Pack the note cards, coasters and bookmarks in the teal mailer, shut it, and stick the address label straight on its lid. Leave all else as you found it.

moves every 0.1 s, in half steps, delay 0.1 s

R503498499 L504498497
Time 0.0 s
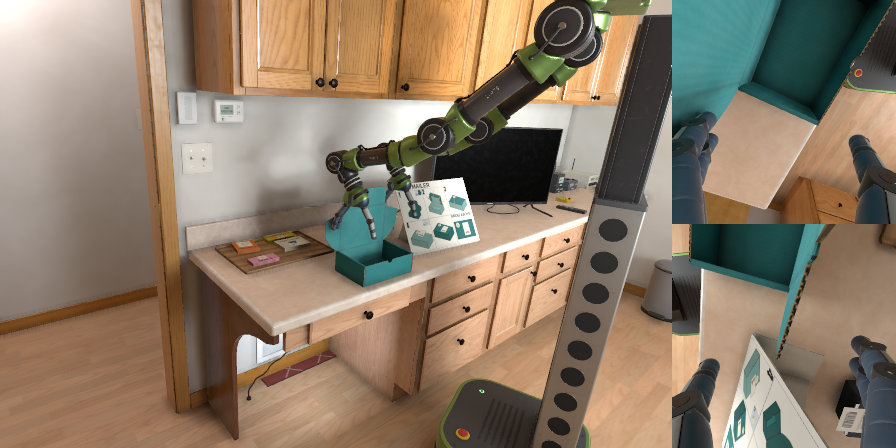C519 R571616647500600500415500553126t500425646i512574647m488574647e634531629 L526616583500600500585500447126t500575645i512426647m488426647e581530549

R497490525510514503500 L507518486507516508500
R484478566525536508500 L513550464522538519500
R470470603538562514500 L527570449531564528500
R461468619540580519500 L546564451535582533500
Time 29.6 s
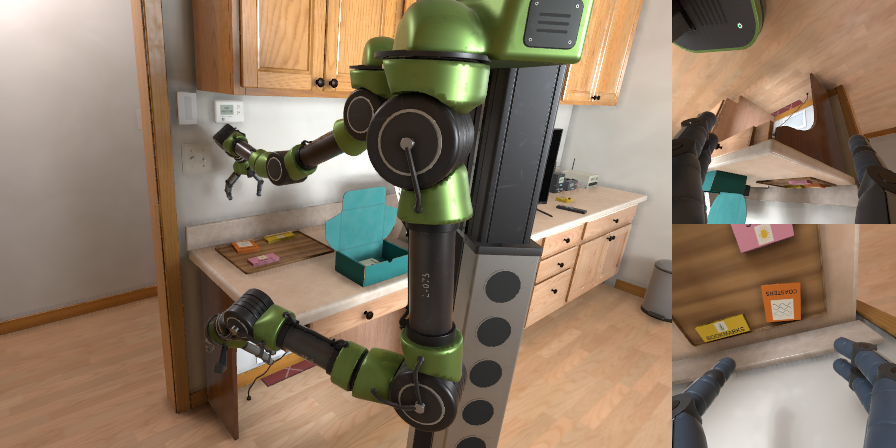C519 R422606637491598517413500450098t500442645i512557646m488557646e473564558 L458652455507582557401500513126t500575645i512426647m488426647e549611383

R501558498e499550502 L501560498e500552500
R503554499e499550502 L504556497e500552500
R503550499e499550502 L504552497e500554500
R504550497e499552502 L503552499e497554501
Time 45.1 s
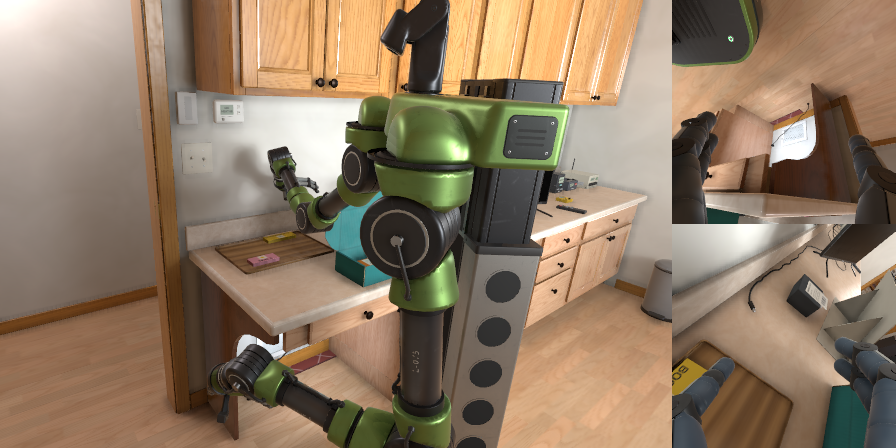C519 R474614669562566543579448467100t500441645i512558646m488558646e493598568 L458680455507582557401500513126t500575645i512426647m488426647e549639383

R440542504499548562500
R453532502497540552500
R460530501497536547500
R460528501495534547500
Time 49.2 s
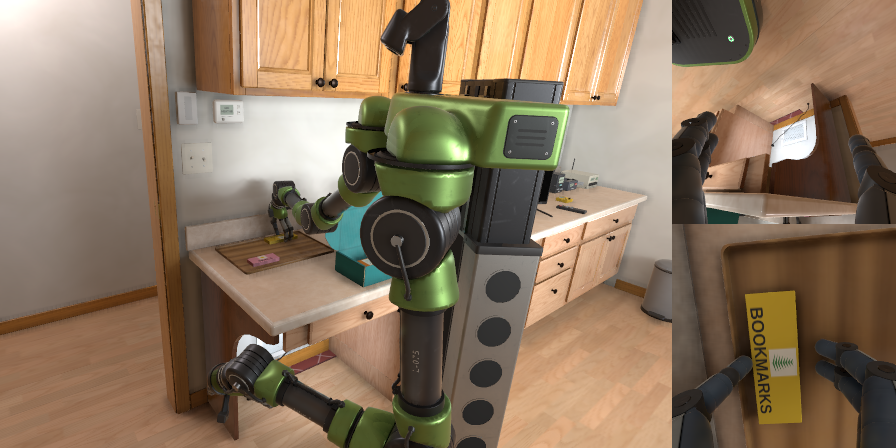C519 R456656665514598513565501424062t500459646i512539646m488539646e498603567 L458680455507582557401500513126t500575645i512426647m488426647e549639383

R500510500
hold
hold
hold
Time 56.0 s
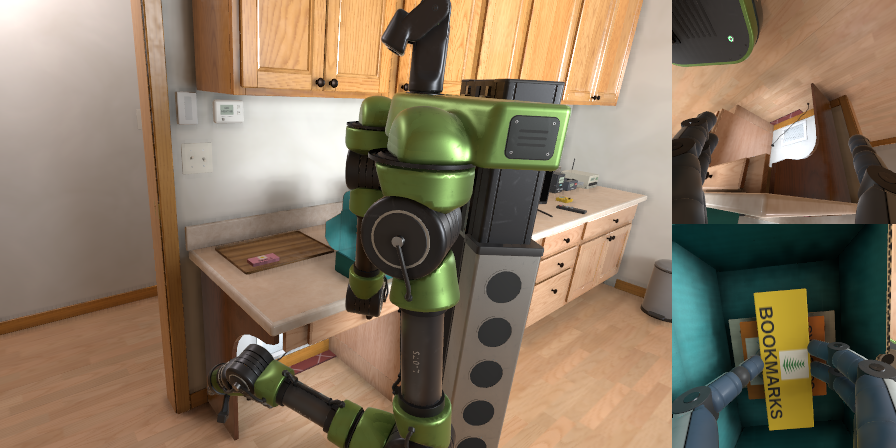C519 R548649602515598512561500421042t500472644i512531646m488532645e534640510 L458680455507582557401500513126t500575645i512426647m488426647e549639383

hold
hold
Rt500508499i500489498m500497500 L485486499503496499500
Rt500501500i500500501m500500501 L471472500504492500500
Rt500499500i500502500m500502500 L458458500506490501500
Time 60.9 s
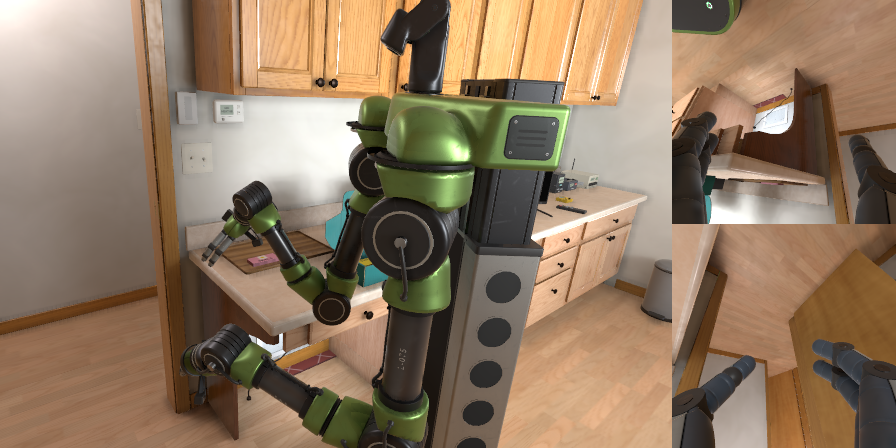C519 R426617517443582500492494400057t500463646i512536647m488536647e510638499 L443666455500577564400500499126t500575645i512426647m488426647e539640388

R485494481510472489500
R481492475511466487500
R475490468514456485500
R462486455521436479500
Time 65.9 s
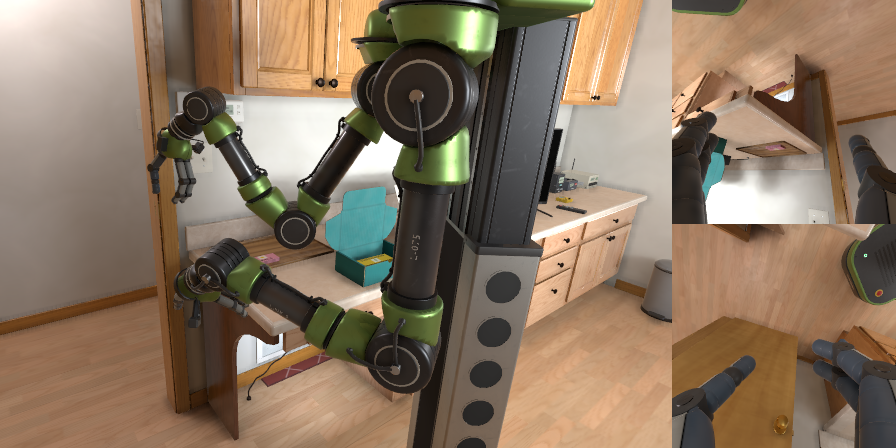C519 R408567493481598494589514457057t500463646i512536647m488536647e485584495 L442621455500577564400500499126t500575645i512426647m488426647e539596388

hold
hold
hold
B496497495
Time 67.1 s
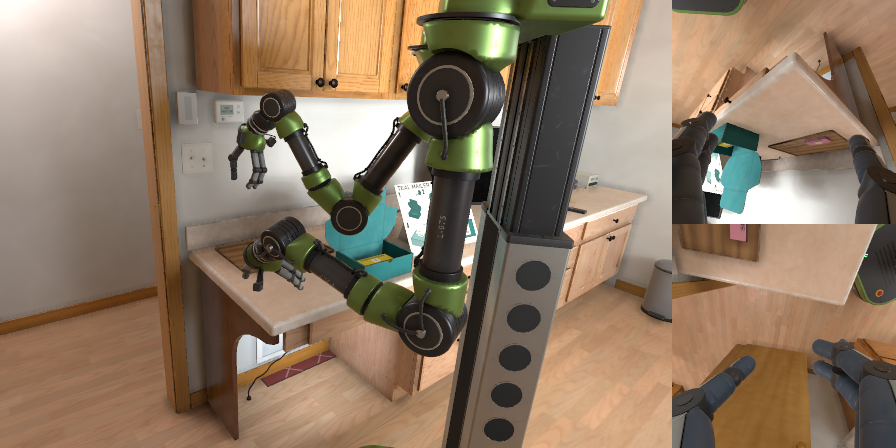C519 R452567546480598498578514439057t500463646i512536647m488536647e528584530 L478621501513577563402500520126t500575645i512426647m488426647e558596414

B462472461
B471479470
B481486481
B492493491
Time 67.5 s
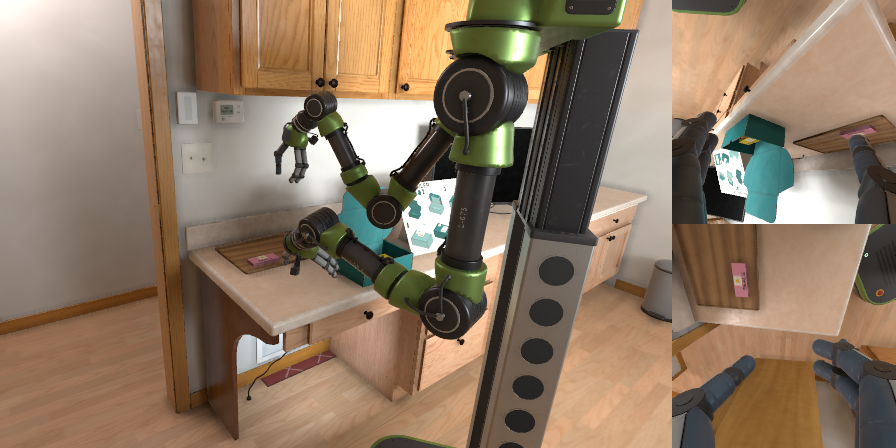C519 R474566565479598499572515432057t500463646i512536647m488536647e548583542 L496621518518577561404500529126t500575645i512426647m488426647e568596424

R495500493 B496492492
B492482484
B484469472
B477458462
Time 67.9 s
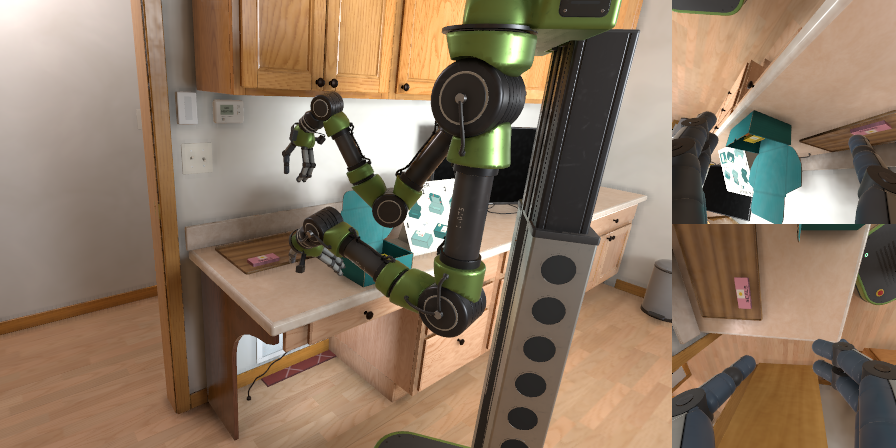C519 R478567571481598501570515430057t500463646i512536647m488536647e552583546 L499621524521576562405501532126t500575645i512426647m488426647e569596428

B472450455
B469446451
B469445450
B471448452
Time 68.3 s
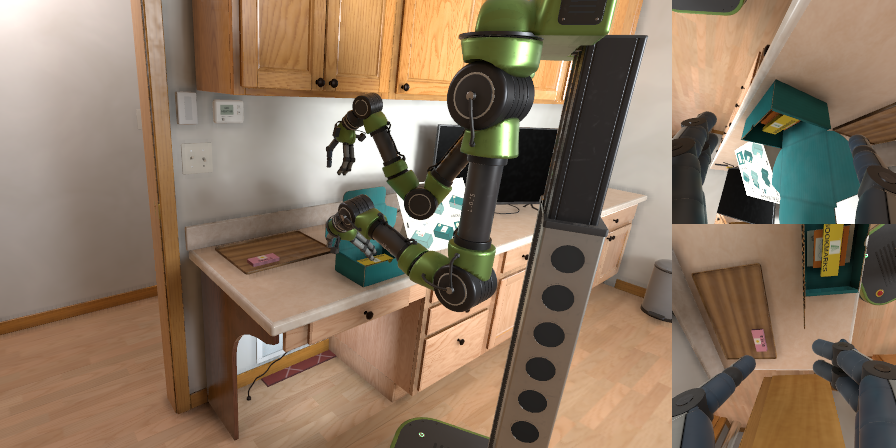C519 R513567606480598503559515421057t500463646i512536647m488536647e578584568 L527621556529577557411500545126t500575645i512426647m488426647e580596448

B474453456
B478461463
B485471473
B492484485
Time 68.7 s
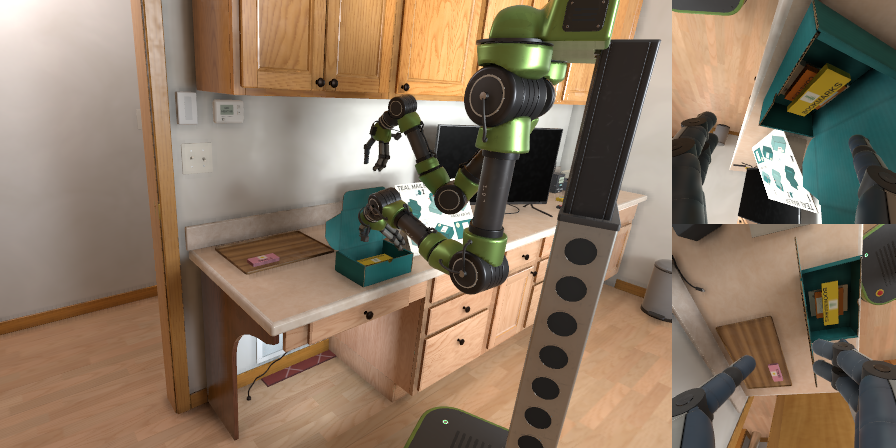C519 R546567632480598505549514414057t500463646i512536647m488536647e610583588 L553621581536577553417500556126t500575645i512426647m488426647e595596470

hold
hold
hold
hold
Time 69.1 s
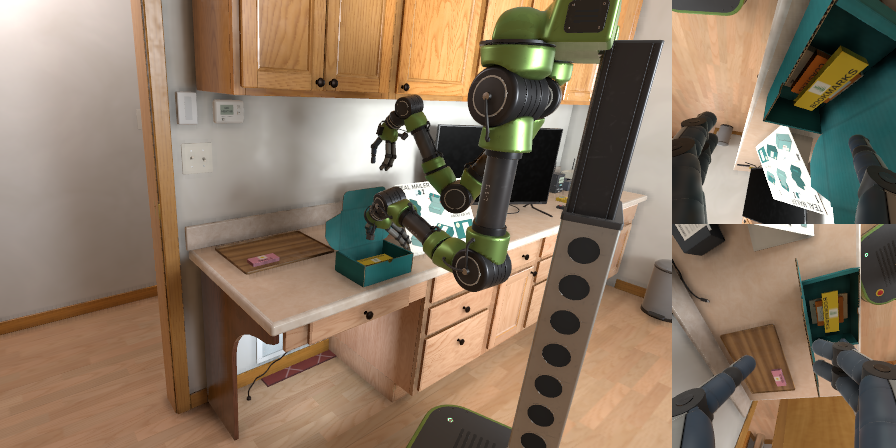C519 R547567632481598506548515414057t500463646i512536647m488536647e612583589 L554621581537576553417500556126t500575645i512426647m488426647e596596471

hold
hold
hold
hold
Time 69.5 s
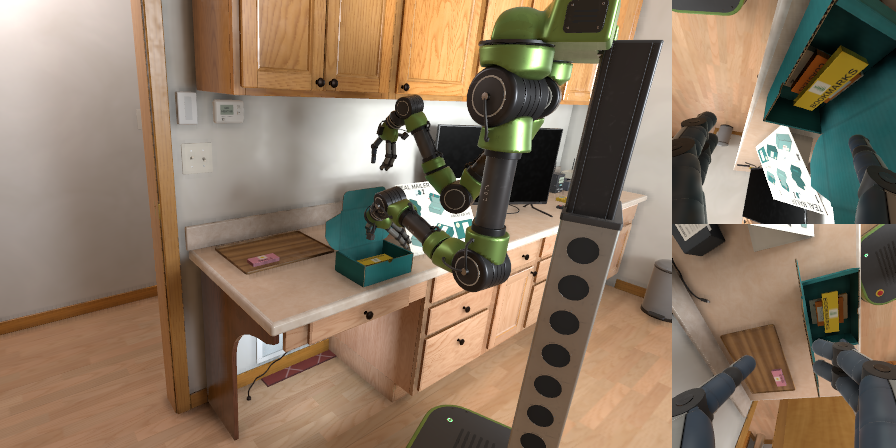C519 R548567633481598506548515413057t500463646i512536647m488536647e612584589 L555621582536577553417500556126t500575645i512426647m488426647e596596471

hold
hold
hold
hold
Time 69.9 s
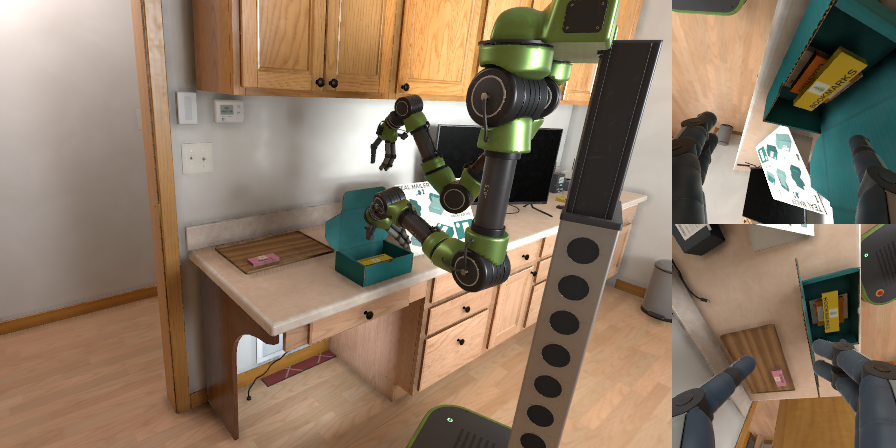C519 R548567633481598506548515414057t500463646i512536647m488536647e612584589 L554621581536576553417500556126t500575645i512426647m488426647e595596471

R485522457500490500500t500503500i500496500m500496500 L500528491t500497500i500503500m500503500
R467550417500482500500t500512500i500488500m500488500 L496558485t500488500i500512500m500512500
R451578399500476500500t500512500i500488500m500488500 L498582490t500488500m500512500
R451588412500476500500t500502499i500498499m500498499 L502582501t500489500i500511500m500511500
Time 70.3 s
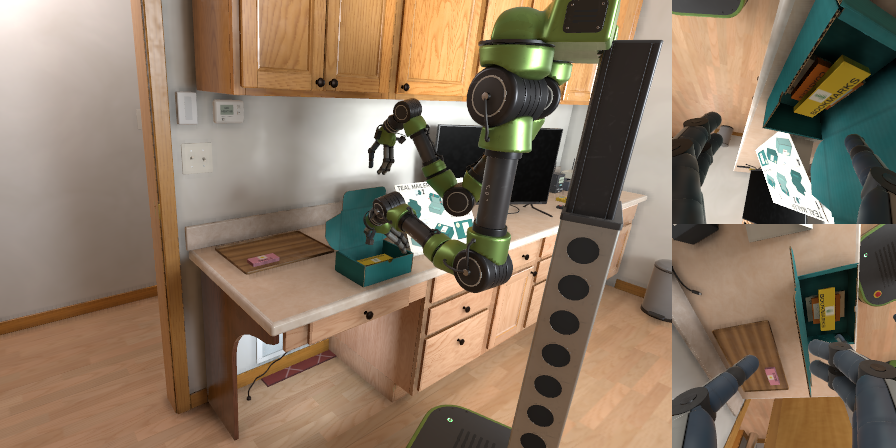C519 R544571626481598505553514416044t500469646i512530647m488530647e614585586 L554626580537577553418500557117t500568646i512434647m488434647e596596470

R467568444t500508497i500493498m500493498 L505560507t500489500i500511500m500511500
Rt500503499i500497499m500497499 Lt500489500i500511500m500511500
Rt500511498i500492499m500491499 Lt500489500i500511500m500511500
R501502498t500513497i500490498m500489498 Lt500489500i500511500m500511500
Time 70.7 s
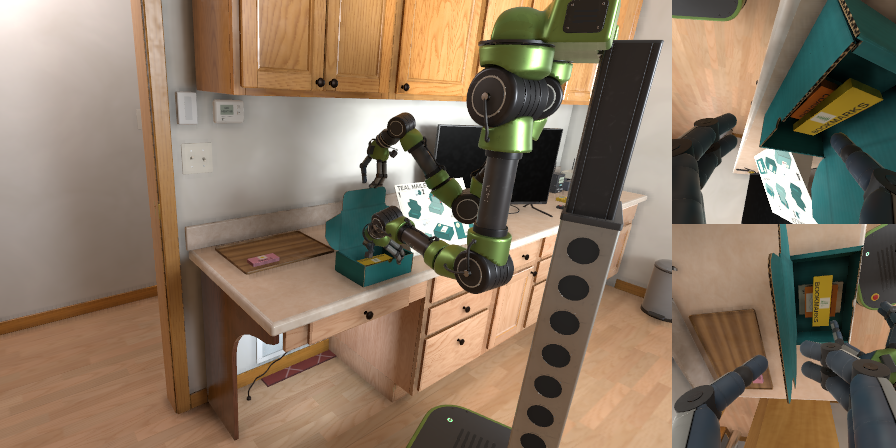C519 R539582617480598503560514421029t500477644i512523646m488523646e619589579 L554636581537576553417500556087t500553646i512448647m488448647e596595470

Rt500499501i500500501m500500501 Lt500489500i500511500m500511500
Lt500489500i500511500m500511500
Rt500492503 Lt500489500i500512500m500512500
Lt500489500i500512500m500512500
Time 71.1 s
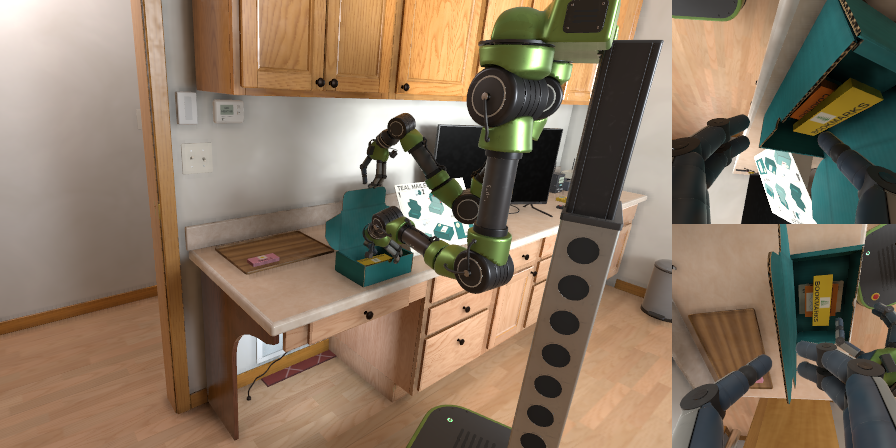C519 R539582616480598503560514421028t500477645i512522646m488522646e619589579 L555636581536576553417500556062t500540646i512461647m488461647e597595469

Lt500488500i500512500m500512500
Lt500496499i500503499m500503499
Lt500486497i500511498m500511498
Lt500497499i500502499m500502499
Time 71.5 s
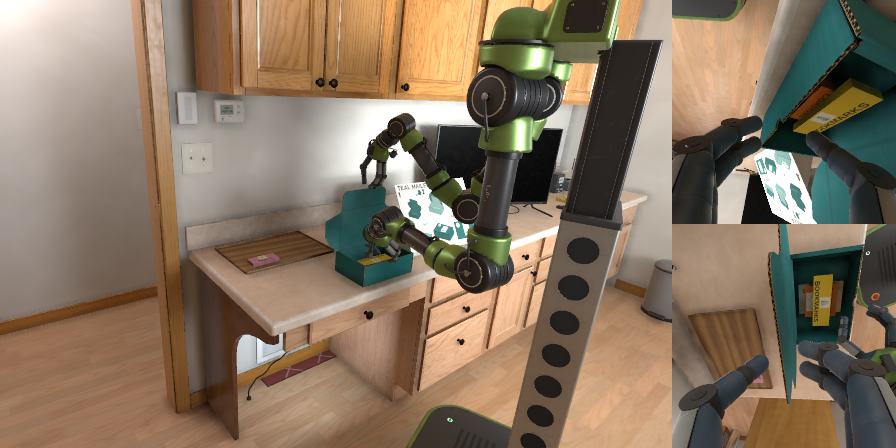C519 R539582617480598503560514421029t500476646i512522646m488522647e619589579 L555636581536576553417500556041t500529645i512471646m488471646e597595469

Lt500487497i500510498m500510498
R501500498t500504500i500497500m500497500 L501502498t500502501i500499501m500499501
R497516501500498500500t500505500i500495500m500495500 L501518498i500499501m500499501
R493534501t500505500 L504538497500498500500
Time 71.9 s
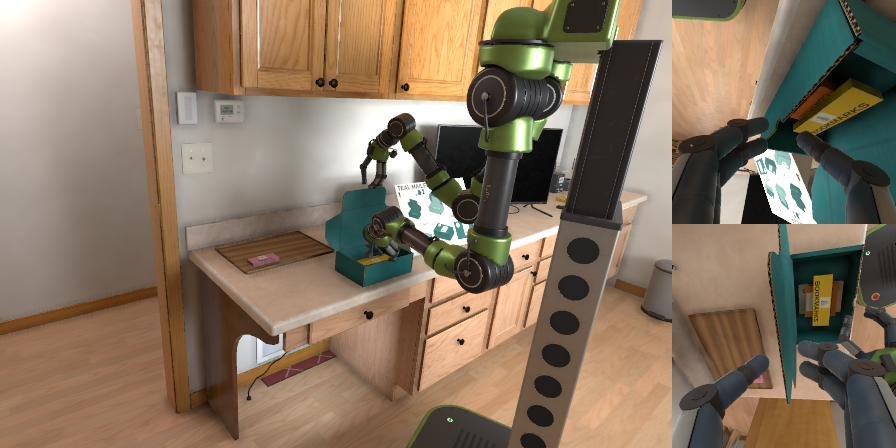C519 R538582617480598503560514422025t500479646i512520646m488521647e620589579 L554636581536576553417500556032t500524645i512475646m488475646e597595469

R493540501500498500500t500505500i500495500m500495500 L505546494
R494534499t500505500i500495500m500495500 L509542491
R498520499t500505500i500495500m500495500 L510530489
Rt500505500i500495500m500495500 L511518487
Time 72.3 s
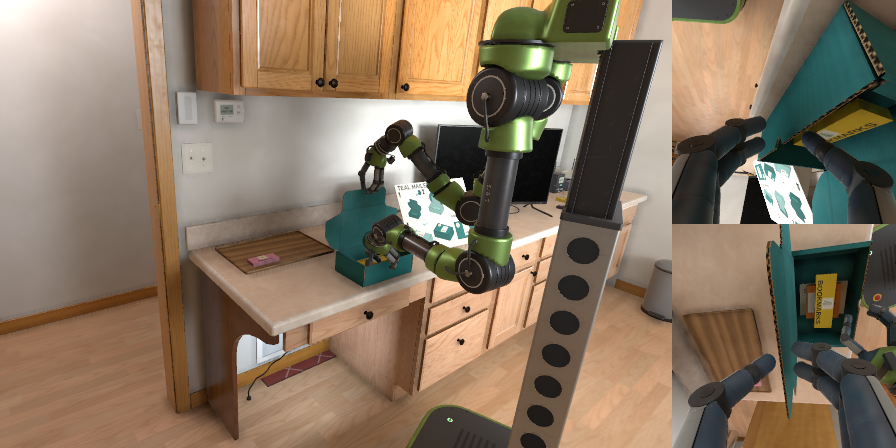C519 R537588617480598502561514422015t500484646i512515647m488516647e622590578 L555643580536577553417500556035t500527645i512474647m488474646e597595469

Rt500505500i500495500m500495500 L509508491
Rt500505500i500495500m500495500 L506502492
Rt500505500i500495500m500495500 L504498495
R501498498502500501500t500505500i500495500m500495500 L504498495
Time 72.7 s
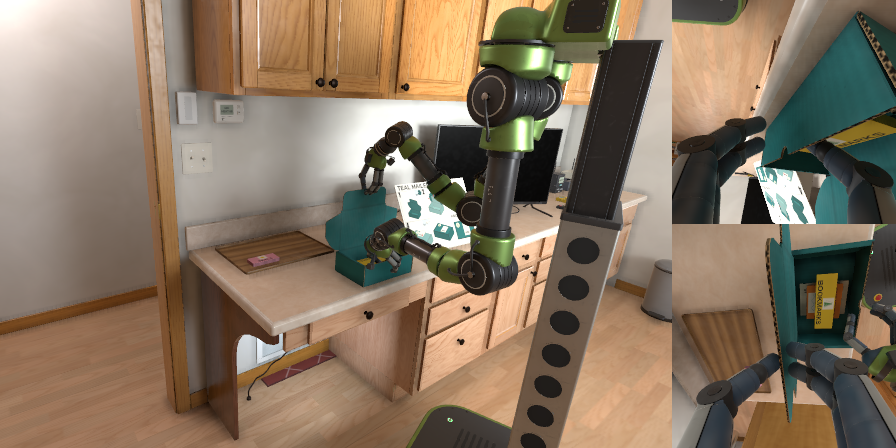C519 R537589617480598502561514422004t500489646i512510647m488510647e623590578 L556645579536576553417500556035t500527645i512474647m488474646e598595467

R511500487508500506500t500501500i500495500m500495500
R522502473514500511500t500509496i500493497m500493497
R532506460524500520500t500520488i500485492m500486492
R538510454530500525500t500529481i500479488m500480488 L504498497
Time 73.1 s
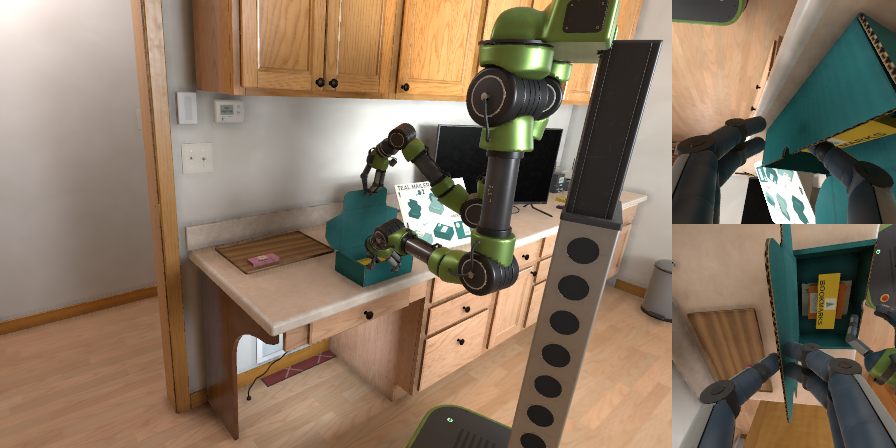C519 R539589614475596509560523423000t500491645i512507646m488506646e629592574 L557645579536576553417500556035t500527645i512474647m488474646e598595467

R534512457534500527500
R532514462535500528500t500527483m500480489
R526518468537500529500t500526484
R525524472537498529500
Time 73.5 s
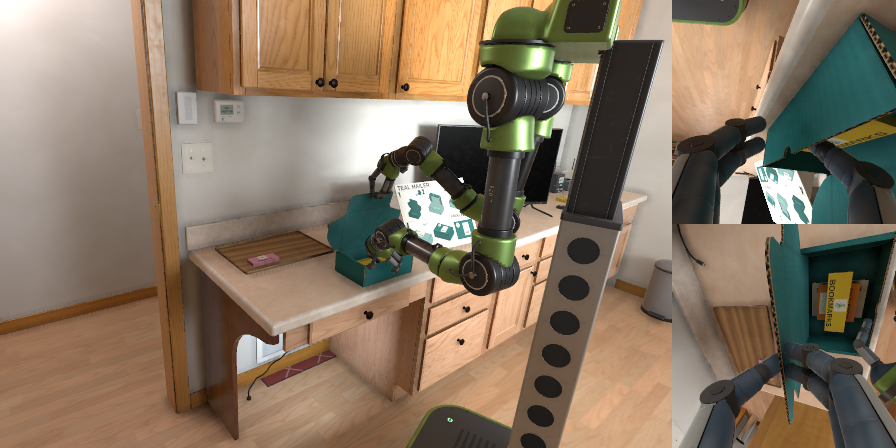C519 R544591608461588527554546430000t500492645i512507646m488506646e648595568 L557644578536576553417500556036t500528645i512474647m488474646e598595467

R521528475537498529500
R520534476537498529500
R518540480537500529500
R515546483535500528500 Lt500499500
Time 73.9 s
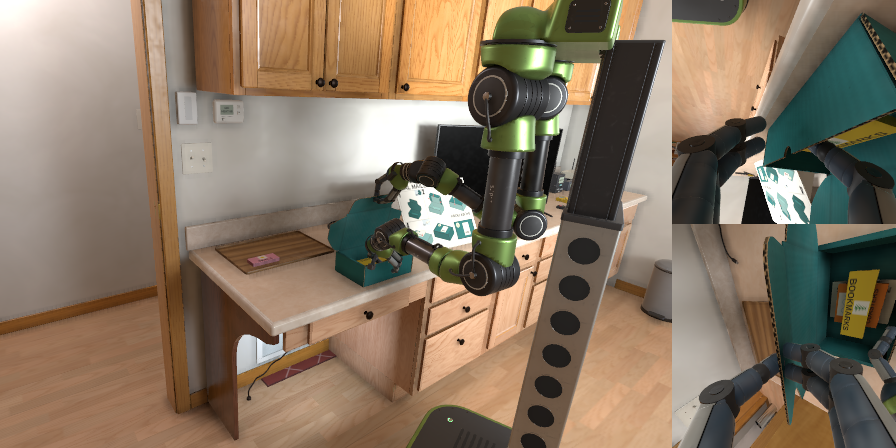C519 R547593604447572545545568442000t500492645i512506645m488506645e665595566 L557644578536576554417500556037t500528645i512474647m488474646e598595467

R513552486537500529500
R510554489537498529500
R509556491536498526500
R508558493531498524500m500478489
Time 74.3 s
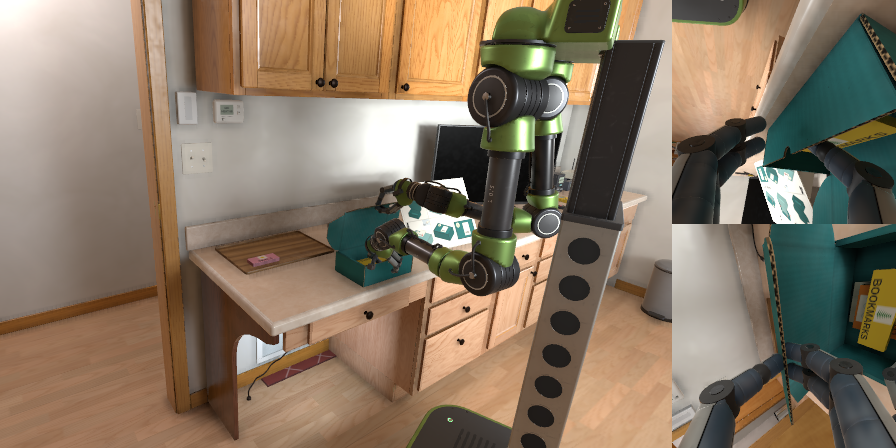C519 R549600602437552558532585458000t500493644i512506646m488507646e675593568 L557644578536576553417500556036t500527646i512474647m488474646e598595467

R504562497526500519500 Lt500499500
R499562502521500517500t500524486i500479488m500477487
R494560508517500515500
R489556513514498511500i500478487m500475485
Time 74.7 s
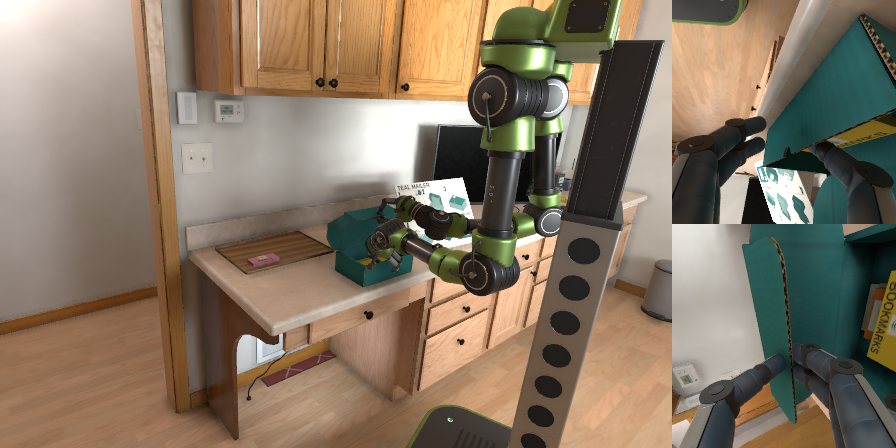C519 R549608602432536564523593471000t500494643i512507647m488509647e676593569 L557644578536576553417500556036t500527646i512474647m488474646e598595467

R487552518511500510500
R486548520506500505500t500525485i500478487m500475486 Lt500498500
R488540516501500503500
R492534512
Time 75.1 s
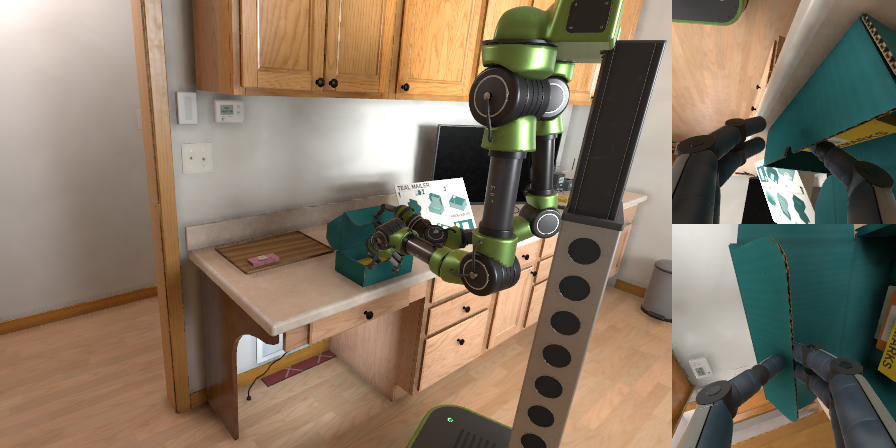C519 R547612604430526567516597479000t500492642i512508647m488510648e673593568 L557644578536576554417500556037t500528646i512474647m488474646e598595467

hold
hold
hold
R498522504t500524488i500478487m500476487 Lt500497499
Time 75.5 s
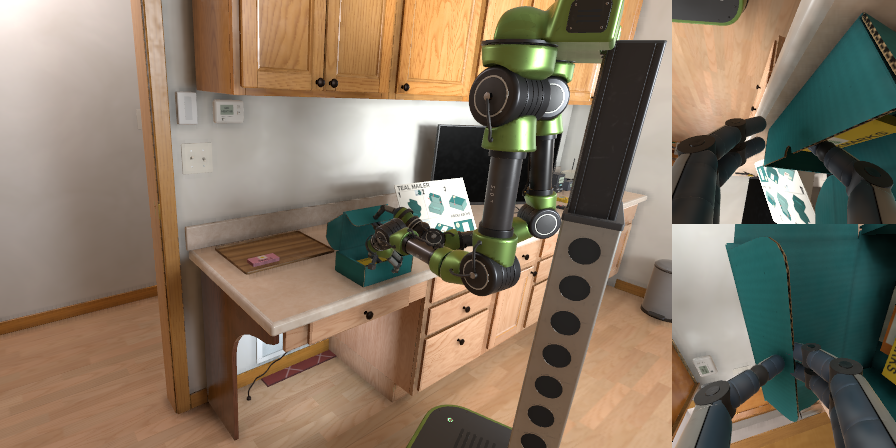C519 R547613604430523567514597481000t500492642i512508647m488510648e671594568 L557644578536576554417500556037t500528646i512474647m488474646e598595467

R499520502t500518492i500485491m500483490 L496502503
R503516499t500499500i500502497m500500496
R508512493t500484503i500516499m500513498 L496500503
R519504478t500481503i500518499m500516498 L496496505
R531486464t500482503i500517501m500515500 L495490506
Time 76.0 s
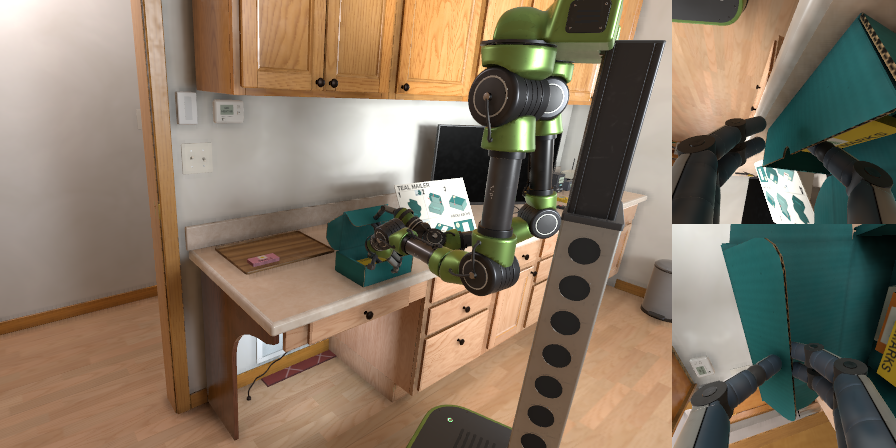C519 R548614603430526566517596479016t500482644i512515646m488516646e673593568 L557645579536576553417500556035t500526645i512474647m488474646e598595467

R548474452t500488501i500508500m500508500 L491478505t500501500
R560470453495502497500i500502500m500502500 L485466499
R576482490472512489500 L478452490
R585496532443524479500t500501500 L471440482t500501500
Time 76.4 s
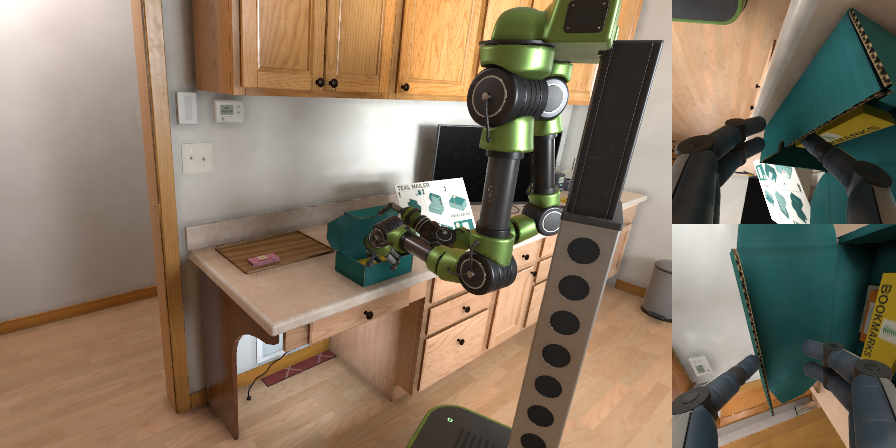C519 R555611596431530566518595476043t500467646i512527646m488527646e681591573 L555641579536576553417500556035t500526645i512474647m488474646e597595468

R585502559422534473500t500505500 L451432483500498504500
R580498565414536472500t500506499 L427424489500496504500
R567484568415538474500 L410420497500494504500
R555470575416536475500t500503500 L402416500498494504500
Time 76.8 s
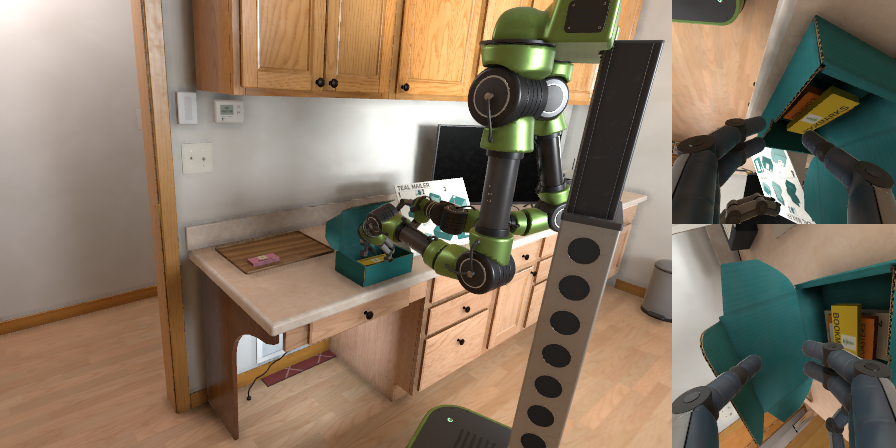C519 R569611606449565557522574436038t500471645i512526646m488526646e688589568 L546630577534577554416499555035t500527645i512474647m488474646e595596472

R542460589421530480500 L400418501498494504500
R533456602426522484500 L399416502500496504500
R524458611435506493500 L399420502500496504500
R517464612443492504500 L397424506500496504500
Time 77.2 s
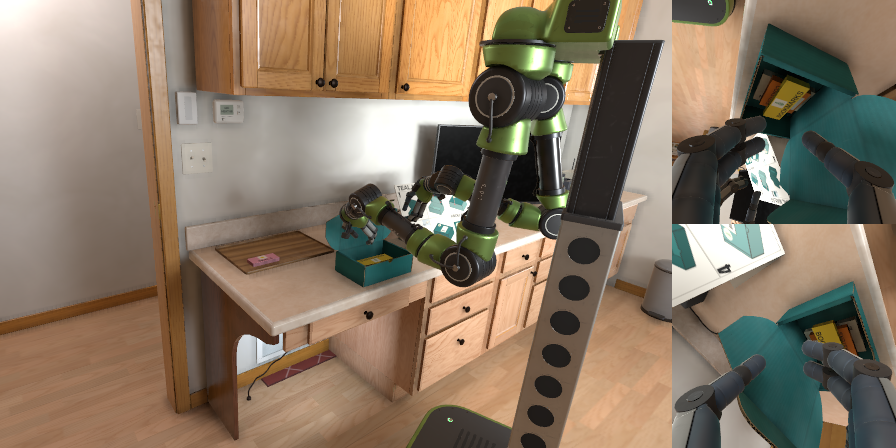C519 R577606620465589528514535407036t500473646i512526646m488526646e671593558 L529616578531578555415497552036t500527645i512474647m488474646e586595481

R512476604453478520500 L399432511
R506488589459472534500 L402444519500498504500
R494504568468474544500 L413468529500498504500
R483516549474482545500 L428488534
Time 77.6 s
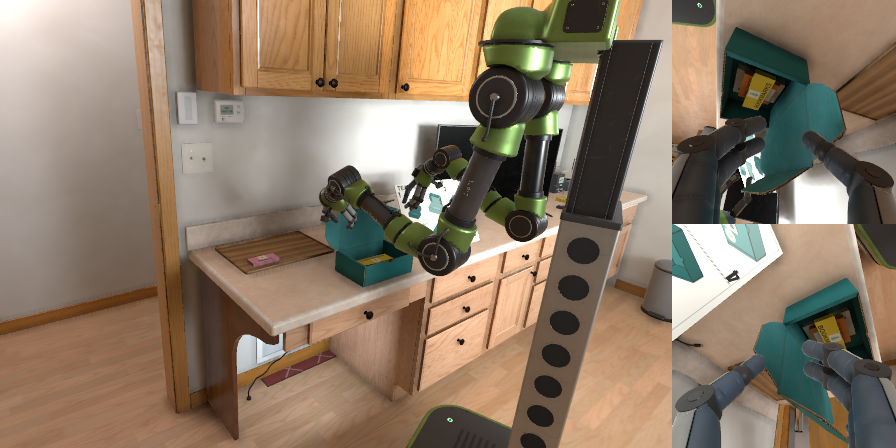C519 R578603634457590501521512403036t500473646i512526646m488526646e658595561 L514607580529578555414496551036t500527645i512474647m488474646e576593488

R483518527484490534500 L455500529501498503500
L477502516
hold
hold
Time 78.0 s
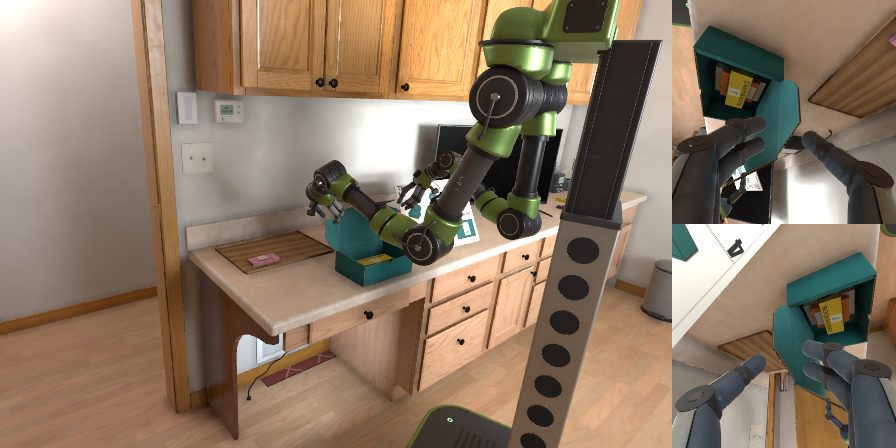C519 R575606641439578487528505404036t500473646i512526646m488526646e655595562 L504605585527578556414495550036t500527645i512474647m488474646e569590493

hold
hold
R501506512491476509500 L498500504498498499500
R500508522484458519500 L496500509495498496500
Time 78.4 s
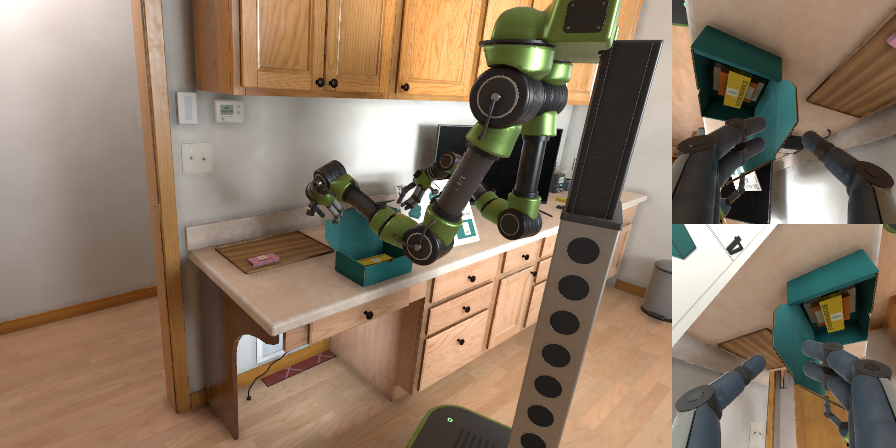C519 R575606641439578487528506404036t500473646i512526646m488526646e655595562 L504605585527578556414494550036t500527645i512474647m488474646e569590493

R501506525486458520500 L496498509
hold
L499498502498500499500
L502498496
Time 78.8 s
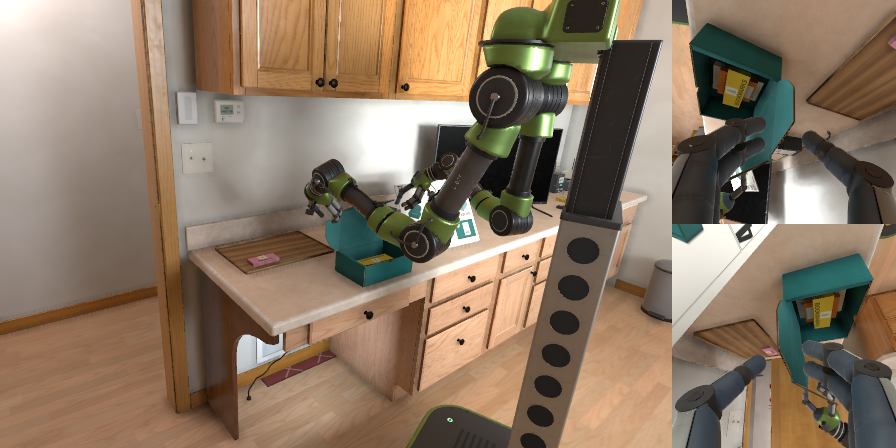C519 R575607644437571469546502411036t500473646i512526646m488526646e651595570 L504606587528579554413497549036t500527645i512474647m488474646e567589495

hold
hold
hold
R486516491t500505500i500496500m500496500 L507518512t500497500i500504500m500504500
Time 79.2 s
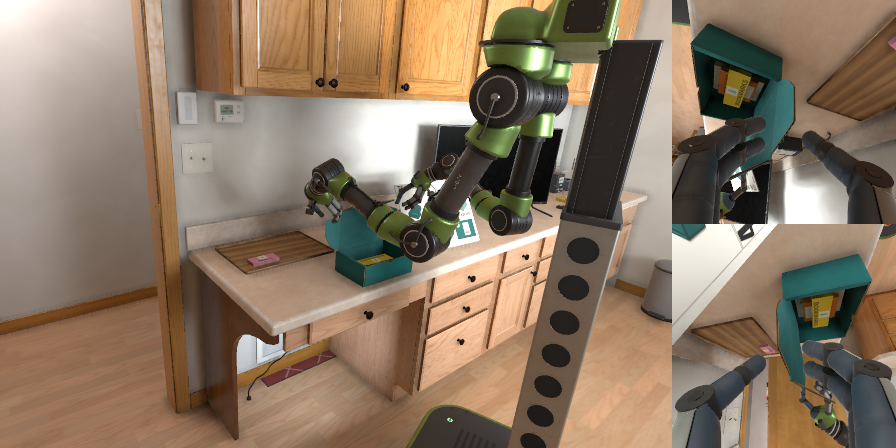C519 R575607644437571469547503412036t500473646i512526646m488526646e651595570 L504605586528579554413497549036t500527645i512474647m488474646e567589495

R474530485 L513534524t500496500i500505500m500505500
R466540479t500505500i500496500m500496500 L519546529t500496500
R467538480t500506500i500496500m500496500 L517542528t500496500i500505500m500505500
R475526483t500505500i500496500m500496500 L513530519t500496500i500505500m500505500
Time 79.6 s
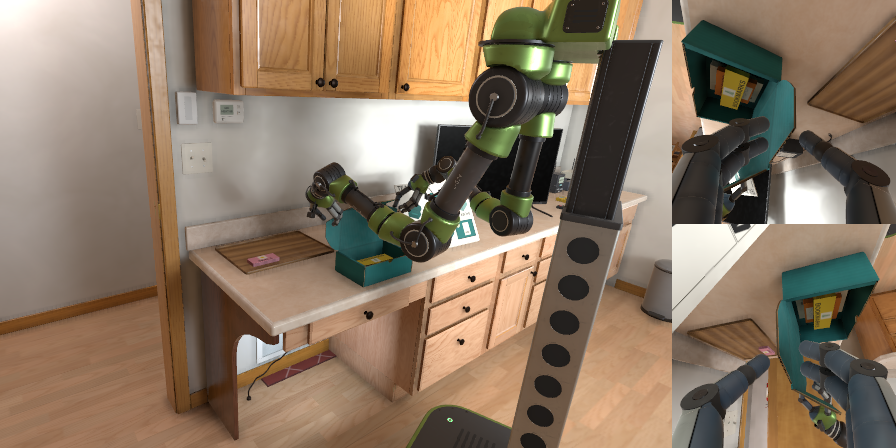C519 R572611642437571469547502412028t500478646i512523646m488523646e651596569 L505610589528579554413498549028t500523645i512478647m488478646e568589496

R485516490t500505500i500496500m500496500 L507518512t500496500i500505500m500505500
Rt500506500i500496500m500496500 Lt500496500i500505500m500505500
Rt500505500i500496500m500496500 Lt500496500i500505500m500505500
Rt500506500i500496500m500496500 Lt500496500i500505500m500505500
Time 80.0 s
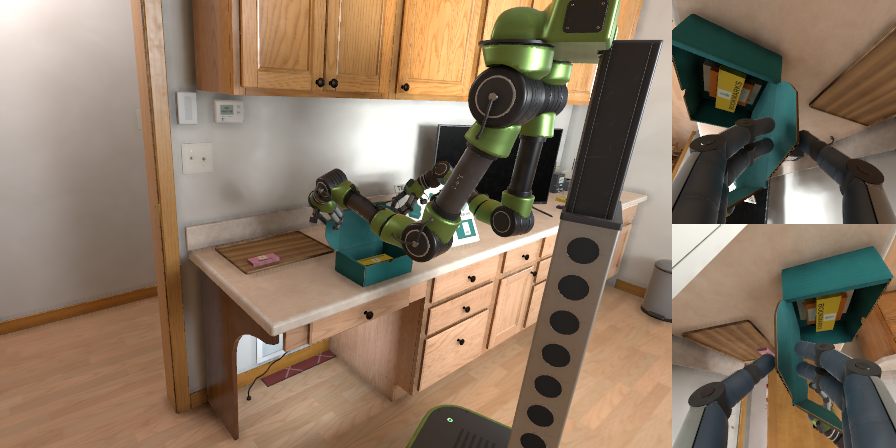C519 R568614640437571469547503412016t500485646i512518646m488518646e652596568 L507614592528579554413497549017t500518645i512484647m488484647e569589496

Rt500506499i500496500m500496500 Lt500496500i500505500m500505500
Rt500506500i500496500m500496500 Lt500496500i500505500m500505500
R502498496t500501500i500496500m500496500 L502498496t500496500i500505500m500505500
R504500491500508500500t500499500i500496500m500496500 L505498494500496500500t500496501i500505500m500500499
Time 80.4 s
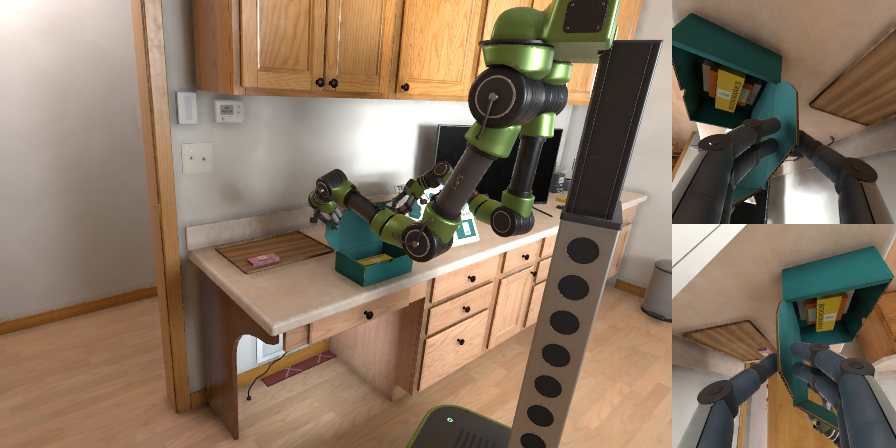C519 R568614640437571469547503412006t500491646i512513646m488514646e652596568 L507614592528579554413497549007t500514645i512490647m488489647e569589496

R509500486499516502500i500496500m500496500 L510498489500494500500t500501500i500505500m500499499
R512498479499528502500i500496500m500496500 L516500485500490500500t500495498i500504498m500506498
R512498475499538502500i500496500m500496500 L519500483502486501500t500485492i500510494m500515494
R510498474500538500500i500495500m500498500 L521500484500484500500t500475486i500517490m500522490
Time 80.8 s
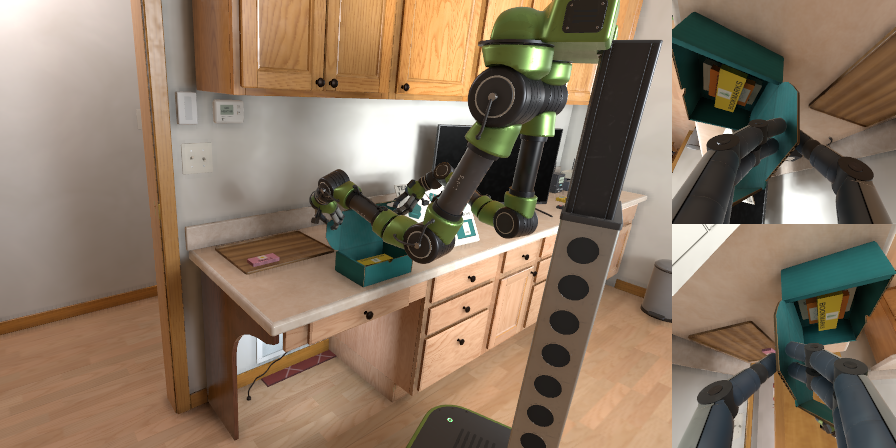C519 R569615639433570475537502407004t500489646i512509646m488510647e656595562 L508614591526579555411497546002t500512645i512495646m488490646e572590494

R509498478500534500500i500498500m500499500 L518498486501482498500t500475485i500517491m500523489
R505498480500530500500t500512495i500494497m500493497 L515498492501480498500i500515492
R504500482499528502500t500523488i500487492m500485492 L514500494500478500500
R503500484501528503500t500529482i500481489m500478488 L516500494502476501500
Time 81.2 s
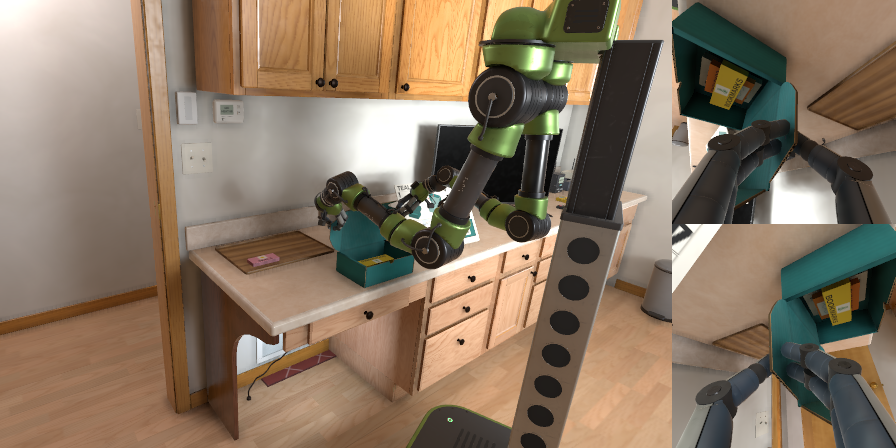C519 R570614636430570488518502402000t500490645i512504645m488509647e661594555 L511614589521579558407498537000t500510644i512498644m488492646e576592491

R502500481501528503500t500527484i500483491 L516498494502476501500
R501498480500528500500t500526484 L518498495503474499500
R501498480500528500500 L518498495501474498500
R498498481499528502500 L519498498501474498500
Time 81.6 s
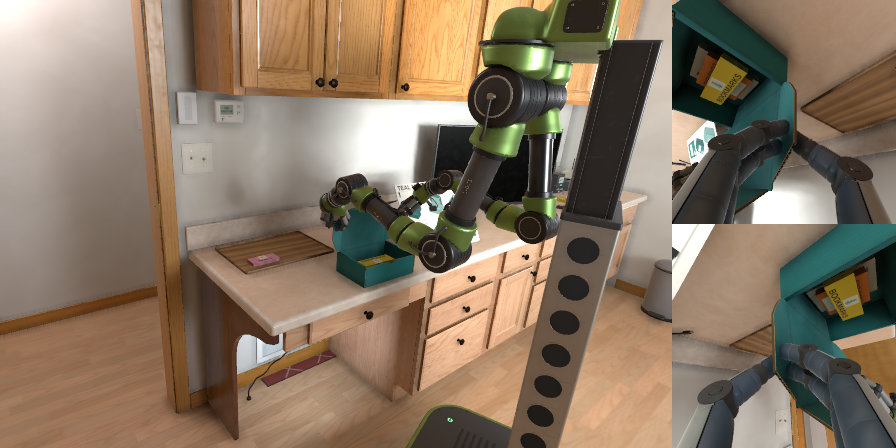C519 R571615633429570500503502400000t500491644i512504644m488507646e666593551 L513614588513579561403497523000t500510644i512497644m488493645e580593489

R498500481499526502500 L519500498500474500500
R497500483499526502500 L520498501500474500500
R495500482499526502500 L520500501500474500500
R495498482499528502500 L520498501503474499500i500516491m500518490
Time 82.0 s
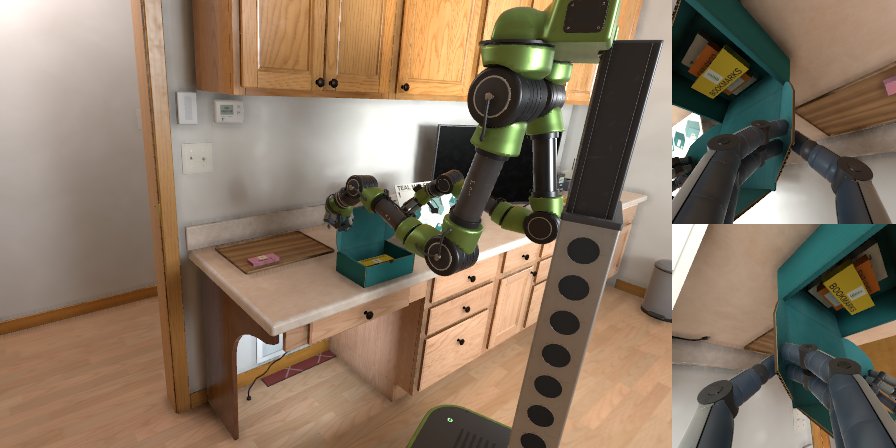C519 R571615631429570510487502401000t500491644i512504645m488507645e671592550 L515615588504579561400498509000t500510644i512497644m488494645e583594487

R493498481499530502500 L519498502503472499500
R493498481500530500500 L519498502502472501500
R493498481500528500500 L521498503500474500500
R494498486502520501500 L514498502500482500500
